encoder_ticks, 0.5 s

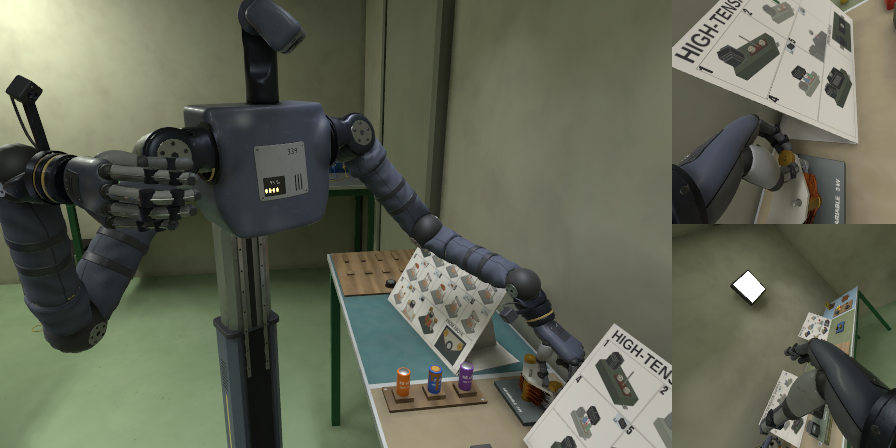R joints 13 36 44 129 91 -77 74, 422 -316 602, 32 95 -4, 95 -32 -1, 96, tips 15 -12 123, 21 106 124, 4 106 125, -13 107 122, -28 104 102. L joints 20 34 -20 76 26 -52 19, 594 367 81, -1 1 -100, -99 -11 1, 19, tips 19 -29 124, 23 -62 125, 7 -65 125, -10 -41 58, -21 -40 53. Torso joints 929. Base. Camera 939 -495 711, -75 58 -32, 62 79 0
2194,2458,2553,3521,3083,1169,2894,96,15,-12,123,21,106,124,4,106,125,-13,107,122,-28,104,102,2278,2435,1815,2917,2345,1454,2269,19,19,-29,124,23,-62,125,7,-65,125,-10,-41,58,-21,-40,53,929,0,0,2048

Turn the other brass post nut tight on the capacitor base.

2194,2458,2553,3521,3082,1169,2895,96,15,-12,123,21,106,124,4,106,125,-13,107,122,-28,104,102,2282,2455,1805,2906,2412,1481,2193,26,19,-26,124,24,-65,125,7,-67,125,-10,-40,59,-21,-40,54,929,0,0,2049
